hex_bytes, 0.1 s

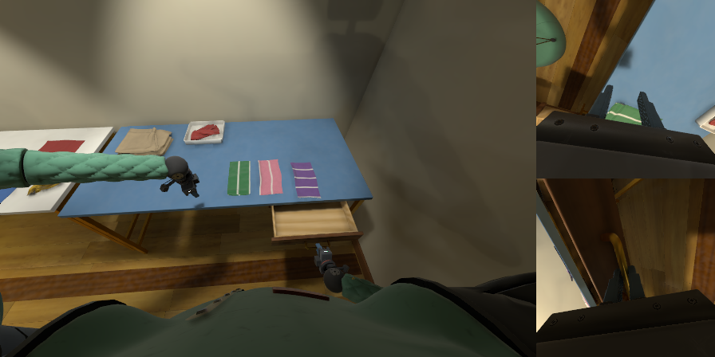R 258 941 284, -5 61 79, 5 80 -60, 12. L -347 709 479, -1 99 17, -39 -16 91, 44. Base. Camera 1668, 0 79 61, 100 0 0

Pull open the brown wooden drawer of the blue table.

8028297CC800800800F2A800800800800800800992800800800
